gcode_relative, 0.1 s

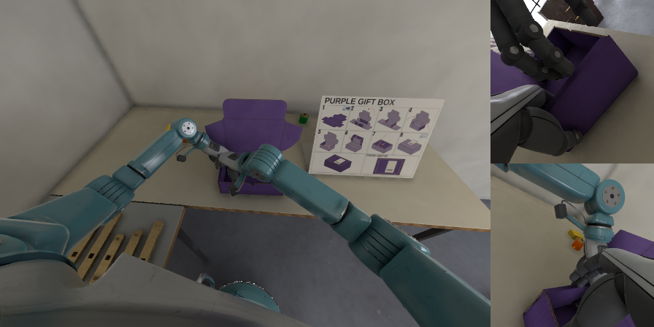R 449 183 873, 2 21 -98, 57 80 18, 80, tips 15 -1 125, 21 94 125, 4 94 125. L 538 246 801, 14 4 -99, -22 98 1, 3, tips 16 -50 122, 21 -68 124, 4 -68 123. Base. Head 17 50. Camera 151 23 1335, 61 19 -77, 30 -96 0

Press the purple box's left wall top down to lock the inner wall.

T1 G91 G1 X0.8 Y-1.1 Z-4.9 A0.0 B0.0 C0.0 S80.5
T1 M100 (thumb) 0.9 1.4 0.8
T2 G91 G1 X0.0 Y0.0 Z0.0 A0.0 B0.0 C0.0 S0.4
